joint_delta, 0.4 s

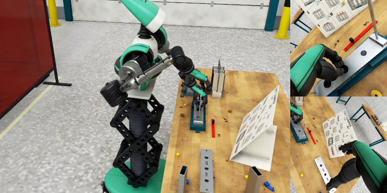R joints 119 106 -81 113 113 -92 -21, 312 -429 382, -2 0 -100, 82 57 -2, 96, tips 15 -12 123, 21 106 124, 4 106 125, -13 107 122, -28 104 102. L joints 42 30 -74 127 12 -92 70, 352 -7 72, 0 0 -100, -99 16 0, 5, tips 15 -37 125, 24 -57 125, 6 -57 125, -10 -41 66, -22 -39 60. Torso joints 345. Base. Camera 311 -1620 1012, -16 86 -49, 98 18 0

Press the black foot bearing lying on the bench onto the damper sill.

Rt500500500i500500500m500500500r500500500l500500500 L505497508507509487496499t499500500i500500500m500500500r500500500l500500500 B500500500
